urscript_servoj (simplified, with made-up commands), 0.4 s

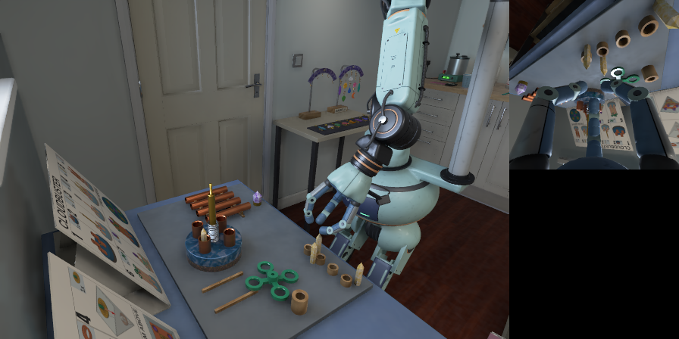R joints -32 17 121 -59 38 55, 435 143 111, 42 -28 -86, 85 46 26, 24, tips 0 -20 146, 18 10 146, -17 10 146. Torso joints 273. Base. Camera 896 515 509, -54 -72 -43, -80 60 1
servoj([-0.5569, 0.2908, 2.1088, -1.0283, 0.6548, 0.9611])
rq_move(211)
set_thumb([0.000, -0.020, 0.146])
set_index([0.018, 0.010, 0.146])
set_middle([-0.017, 0.010, 0.146])
set_torso([0.273])
set_base([0.000, 0.000, 0.0000])

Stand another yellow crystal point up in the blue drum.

servoj([-0.5580, 0.2953, 2.1666, -1.0874, 0.6081, 1.0078])
set_index([0.017, 0.010, 0.146])
set_middle([-0.018, 0.010, 0.146])
